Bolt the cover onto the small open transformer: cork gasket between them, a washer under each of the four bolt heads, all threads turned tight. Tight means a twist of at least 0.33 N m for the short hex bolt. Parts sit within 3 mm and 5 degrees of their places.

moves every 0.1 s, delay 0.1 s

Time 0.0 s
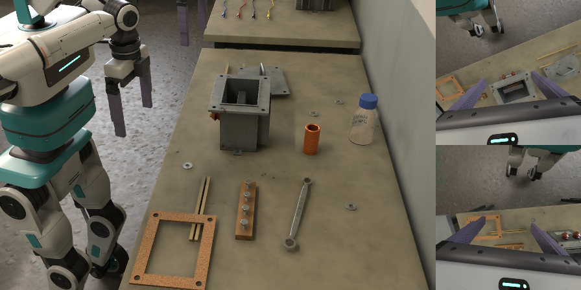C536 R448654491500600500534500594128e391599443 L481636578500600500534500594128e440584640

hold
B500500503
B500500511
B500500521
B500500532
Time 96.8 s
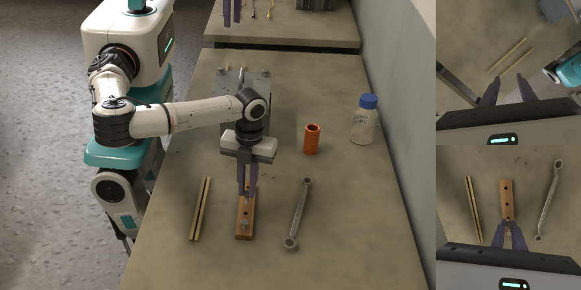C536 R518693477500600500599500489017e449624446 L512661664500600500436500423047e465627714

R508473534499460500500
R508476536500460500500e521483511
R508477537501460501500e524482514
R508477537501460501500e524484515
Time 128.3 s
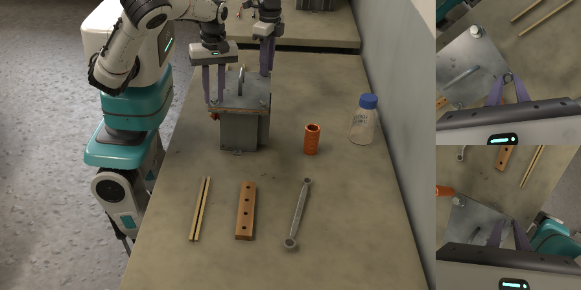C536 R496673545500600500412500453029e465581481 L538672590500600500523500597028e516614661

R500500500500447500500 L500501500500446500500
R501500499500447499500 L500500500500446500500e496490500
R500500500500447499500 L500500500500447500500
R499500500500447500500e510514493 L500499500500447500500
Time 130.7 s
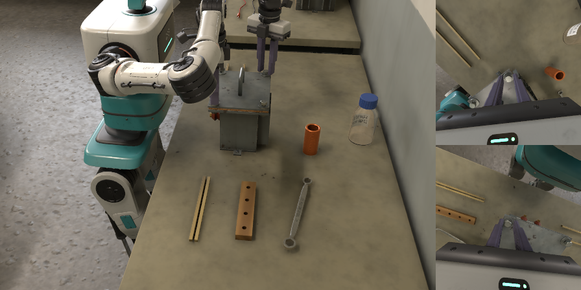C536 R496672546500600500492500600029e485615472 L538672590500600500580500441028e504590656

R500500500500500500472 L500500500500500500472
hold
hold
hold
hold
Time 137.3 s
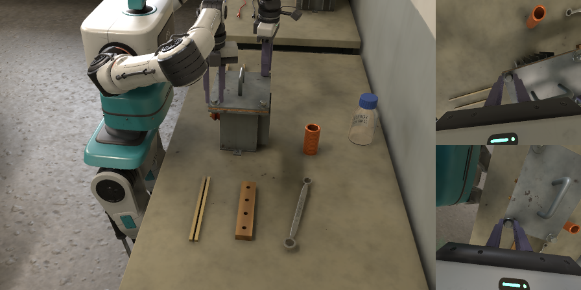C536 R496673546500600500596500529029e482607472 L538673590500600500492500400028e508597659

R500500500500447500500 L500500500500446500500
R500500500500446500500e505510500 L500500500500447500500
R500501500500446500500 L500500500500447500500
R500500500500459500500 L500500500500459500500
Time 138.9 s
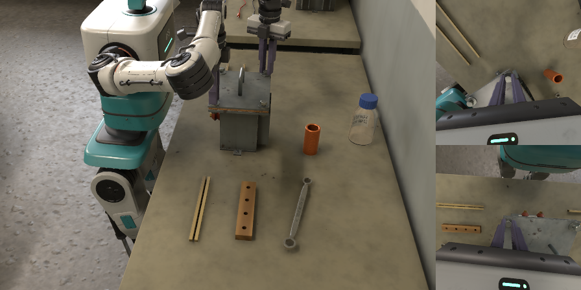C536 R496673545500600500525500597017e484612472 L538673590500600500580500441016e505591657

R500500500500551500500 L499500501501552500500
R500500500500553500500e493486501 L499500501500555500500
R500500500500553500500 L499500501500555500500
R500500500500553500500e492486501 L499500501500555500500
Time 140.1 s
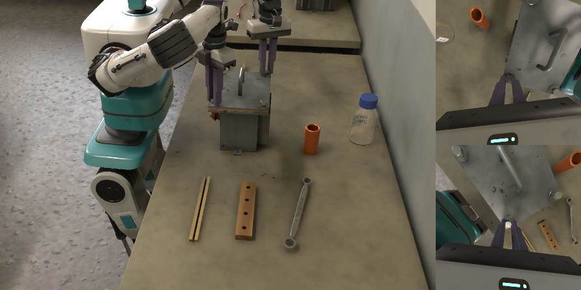C536 R496673545500600500542500409017e474594475 L538673590500600500400500502016e513607661

R498500501500552500500 L499500501500555500500
R498500501500552499500e488483507 L499500501500555500500
R498500502500553499500 L500500501500554500500
R498500502500553500500 L500500501500554500500e503508501
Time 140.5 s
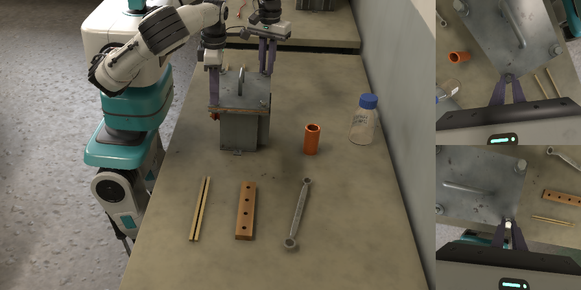C536 R496673545500600500474500403017e469587478 L538673590500600500426500567016e515612661

R498500502500552500500 L500500501500554500500
R498500502500552500500e486481513 L500500501500555500500
R499500502500552500500 L500500501500555500500
R499500503500553500500 L500500501500554500500e502506500
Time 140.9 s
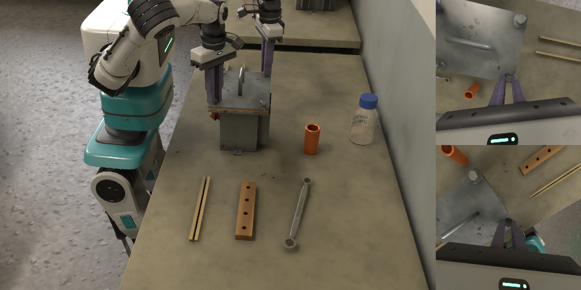C536 R496673545500600500413500450017e464579483 L538673590500600500499500600016e516615661

R499500503500553500500 L500500501500554500500
R499500503500553500500 L500500501500554500500
R499500503501554500500e480479526 L500500501500555500500
R499500502501552500500e467470547 L500500501500551500500
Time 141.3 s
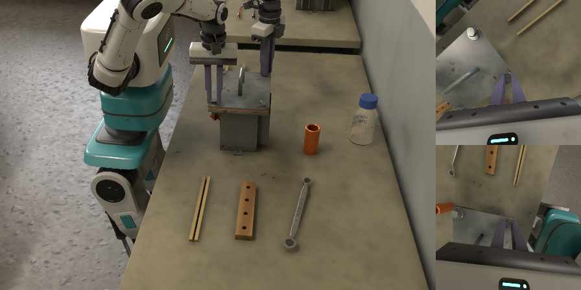C536 R496673545500600500403500524018e457571491 L538673590500600500572500569016e517618661

R499500501500534500500e472476543 L500500501500532500500
R499500500499515500500
hold
R498500500500502500500
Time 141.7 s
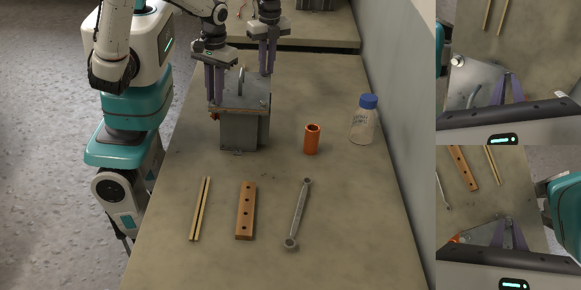C536 R496673546500600500420500560019e450565502 L538673590500600500593500536016e518619661

hold
hold
R498500500500501501516 L499500501500500500512
hold
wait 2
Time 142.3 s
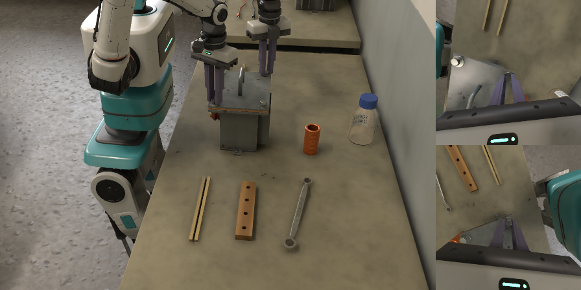C536 R496673546500600500420500560019e450565502 L538673590500600500593500536025e518619661

hold
R500500500
L501500499500496500500
L501500500500476500500
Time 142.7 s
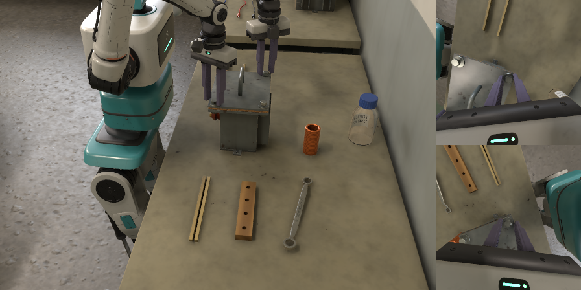C536 R496673546500600500421500561035e450565502 L537673590500600500593500537028e518619661

L500500500500455500500e498493500
L499500500500446500500
L500500500500445500500
L500500500500445500500e497491501
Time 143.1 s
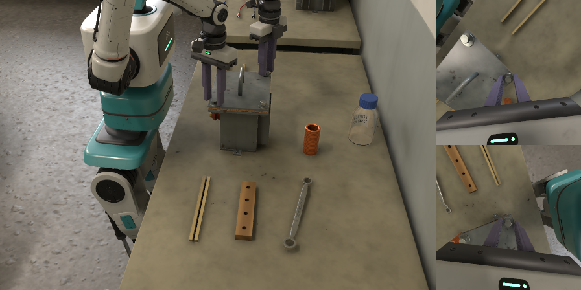C536 R496673546500600500421500561035e450565502 L538673590500600500551499586028e517617661

L500500500500445500500
L500500500500444500500
L500500500499444500500
L500500500500445500500e496490501
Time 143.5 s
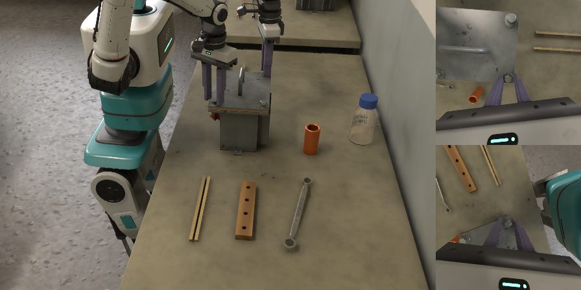C536 R496673546500600500420500561035e450565502 L538673590500600500471500596028e516613662

L500500500500449500500
L500500499500468500500
L500500500500488500500
hold
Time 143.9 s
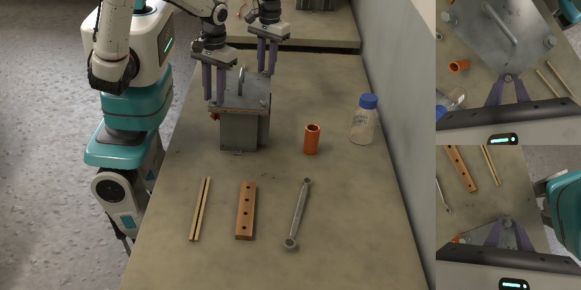C536 R496673546500600500420500561035e450565502 L538673590500600500422500563028e515611661

hold
L500500500500501500472
hold
hold
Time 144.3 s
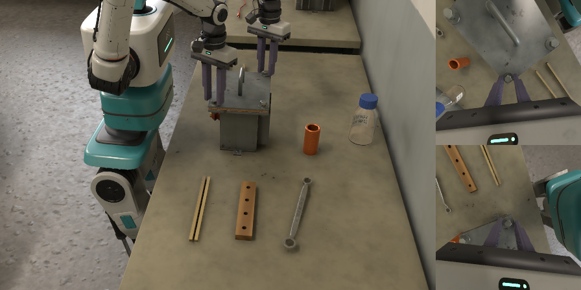C536 R496673546500600500420500561035e450565502 L538673590500600500422500562028e515611661

hold
hold
hold
L499500500500503500500
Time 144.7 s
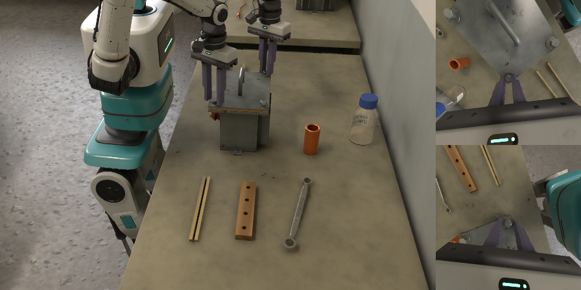C536 R496673546500600500420500561035e450565502 L538673590500600500422500563016e515611661

L499500500500518500500
L499500500500534500500
L499500500500542500500
L499500501500544500500e502505500
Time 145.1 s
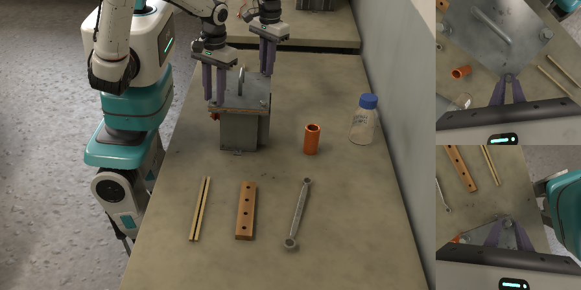C536 R496673546500600500420500561035e450565502 L538673590500600500447500585016e516613662

L499500501500544500500
L499501501500545500500
L499501501501547501500
L499501501501545500500
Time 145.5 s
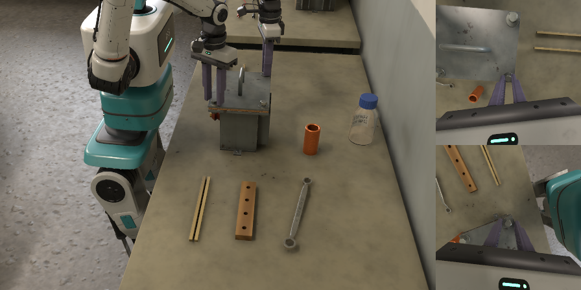C536 R496673546500600500420500561035e450565502 L538673590500600500515500599019e517616661

L499501501500529500500
L499501501500512500500
hold
hold
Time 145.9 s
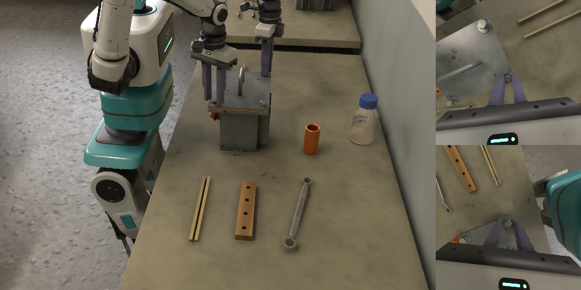C536 R496673546500600500420500561035e450565502 L538673590500600500538500592019e517617662

L500501501500502500516
hold
hold
hold
hold
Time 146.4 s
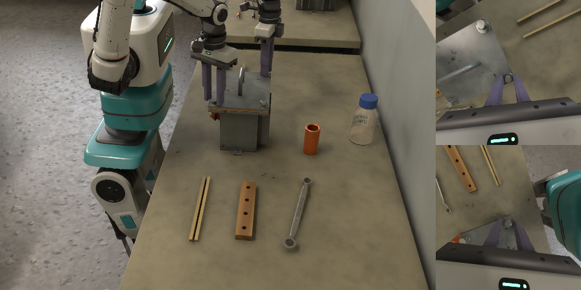C536 R496673546500600500420500561035e450565502 L538673590500600500539500592035e517617662

hold
hold
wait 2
R501494500500491499500 L499492500500491500500e498492498
R501487500500480500500 L499484500500481500500e496486498
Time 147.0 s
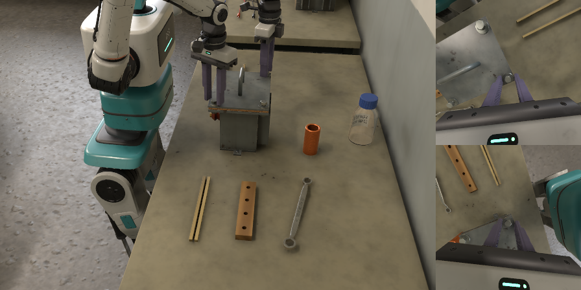C536 R496673546500600500419500559035e450566501 L538673590500600500538500592035e516616662

R500484500500467500500e515516466 L497480499500469500500e495484498
R501485500500456500500e528528454 L496480500500458501500e495484499
R505485499500452500500e528530461 L495481500500453501500e494484500
R506485499500451500500 L493481501500452500500e493484500
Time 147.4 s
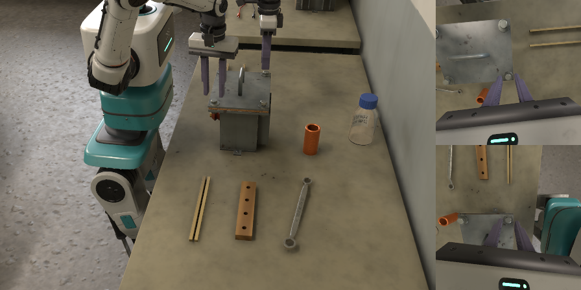C536 R497666546500600500400500508035e458575485 L536665590500600500487500599035e514609661

R505485499500451500500 L490482502500452500500e491483502
R505486499499451500500 L487483502500452500500e490482503
R508487499499451500500 L486486502500453500500e490483504
R510488499500450500500 L484488502500453500500e489483505
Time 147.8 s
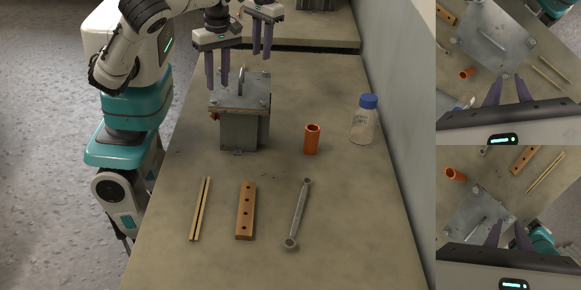C536 R499660545500600500421500439035e465582480 L532657591500600500425500566035e510601662

R511490499500450500500 L482492503500452500500e488484505
R511491499500451500500 L481494503500452500500e487484506
R513493498500451500500 L480496503500452501500e487485506
R514494498500451500500 L479498503500452501500e486485506
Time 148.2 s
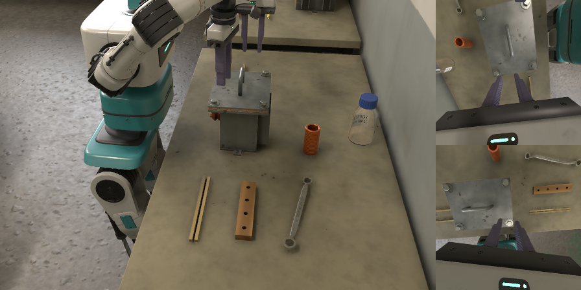C536 R505655545500600500493500400035e471588478 L522653592500600500400500491035e504594665

R515496498500450500500e512510501 L480500502500452500500e485485506
R515497498500450500500e511509502 L480501502500452500500e485484505
R515498498500451500500e513512501 L480503503500452500500e484484505
R515500498500451500500e514514501 L480505503500452500500e483485504
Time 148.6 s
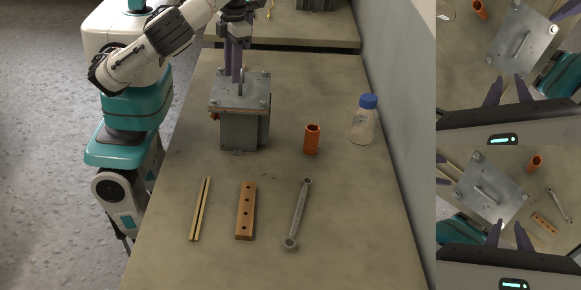C536 R511653544500600500555500417035e477593478 L515654593500600500425500434035e497587667

R515501498500450500500e513514501 L481508502500453500500e483486503
R515501498500450499500 L483511502500453501500e484486501
R516502498500450499500 L485513502500452501500e484486499
R516503498499451500500 L487515502500452500500e484486497
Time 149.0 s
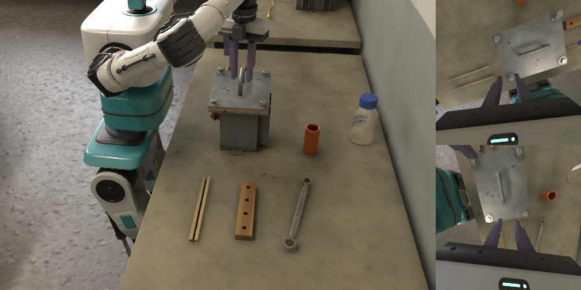C536 R517653543500600500597500477035e482600478 L507658594500600500487500401035e490581667

R515504498499451500500 L490518501500452500500e485486495
R514505498500450500500 L493519501500453500500e494494496
R513507498500450500500 L495518501500456500500e502500497
R513509499500450500500 L497517501500462500500e505502498
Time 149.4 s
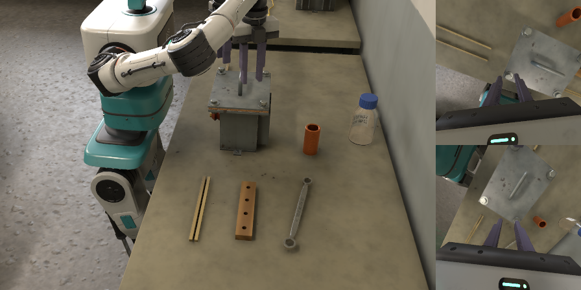C536 R524655542500600500587500549035e487606479 L503666595500600500555500417035e487578665

R512511499500450500500 L498516500500476500500e505502497
R511512498500451500500 L498514500500489500500
R509512498500451500500e503506500 L499508500
R507513499500450500500e501502500
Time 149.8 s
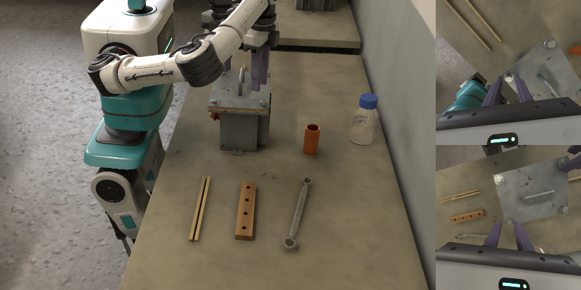C536 R529660541500600500531500595035e490611480 L502672595500600500578500438035e488578664

R506514499500450499500e502508498
R505515499500451499500e504514498
R503514500500455500500e504513499
R502513500500460500500e504511500
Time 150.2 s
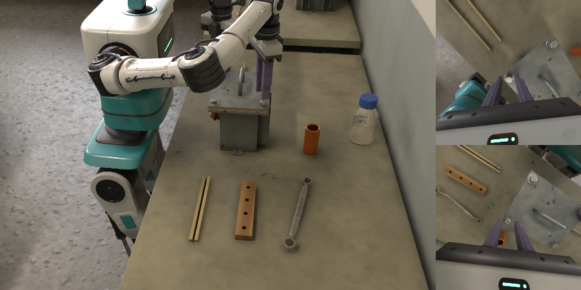C536 R531666541500600500458500591035e491616479 L502672595500600500578500438035e488578664

R502513500500474500500
R501513500500489500500
R500509499500497500500
hold
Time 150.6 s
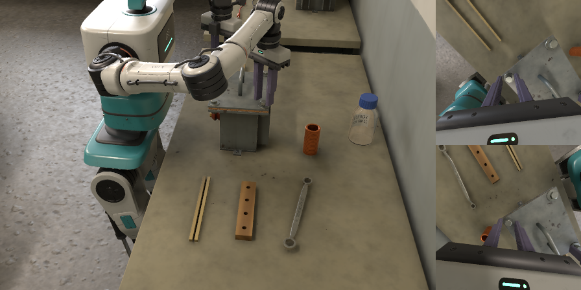C536 R532672541500600500432500573035e492619479 L502672595500600500578500438035e488578664

L500500500
hold
R500500501500500500465 L500500500500500500465
hold
L500500500
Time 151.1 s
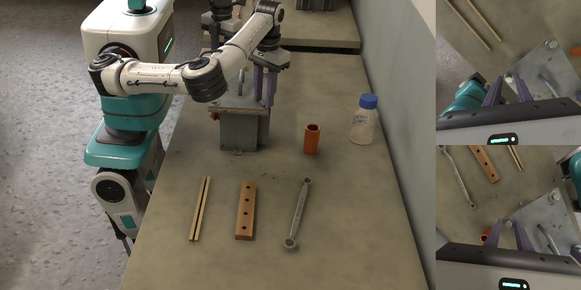C536 R532672541500600500431500573035e492619479 L502672595500600500578500438028e488578664

hold
hold
hold
hold
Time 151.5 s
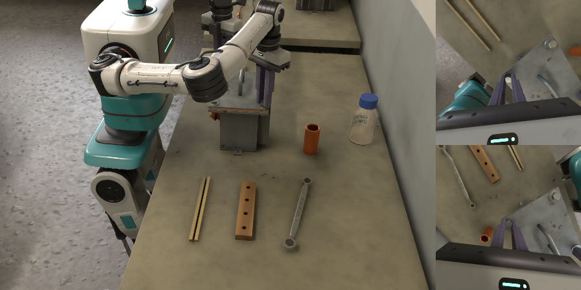C536 R532672541500600500431500573017e492619479 L502672595501600500578499438016e488578664

hold
R500500500500523500500 L499500501500522501500
R500500500500547500500 L499500501500545501500
R500500500500555500500 L499500500500554500500
R500500500500555500500e497490500 L499500500501554500500e516517506
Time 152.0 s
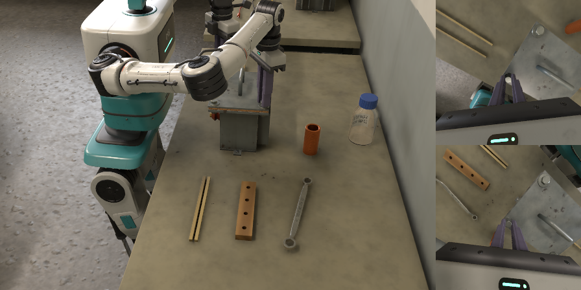C536 R532672541500600500480500598017e492618479 L502672594501600500536499407016e494584667

R500500500500555500500 L499500500501554500500
R500500499500556500500 L499500501501555500500
R500500499500556500500 L499500501501555500500e513516503
R500500499500556500500 L499500501501555500500
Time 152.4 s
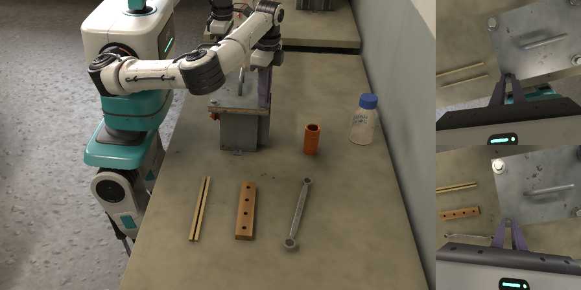C536 R532672541500600500559500581017e490614479 L502672594500600500457500410016e500591668

R500500499500555500500 L498500501501554500500
R500499499500555500500e496489501 L498500501501554500500e510514501
R499499499500556500500 L498500501501555500500
R499499499500556500500 L499500501501555500500
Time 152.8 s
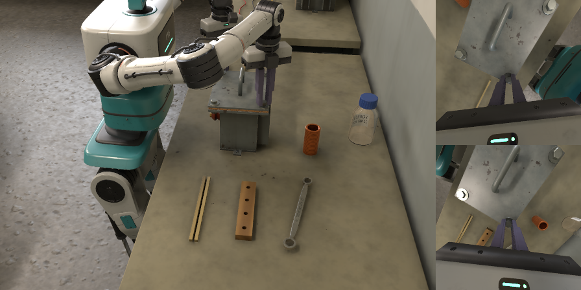C536 R532672541500600500599500510017e489610479 L502672594500600500405500469016e505598669

R499499499500555500500 L499500502500554500500e509514501
R499499499500556500500 L499500502500554500500
R499499499500556500500 L499500502500555499500
R499499499500556500500e495488502 L499500502500555499500e506514500
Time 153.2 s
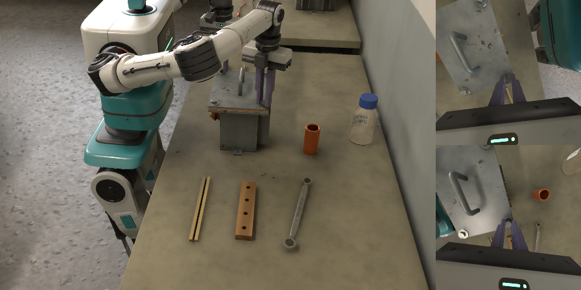C536 R532673541500600500574500433017e488607480 L502672594500600500412500548016e509605669

R499499500500555500500 L499500502500554499500
R498499500500555500500 L499500502500554499500
R498499500500556500500 L500500502500555499500e506513499
R498499500500556500500 L500500502500555499500
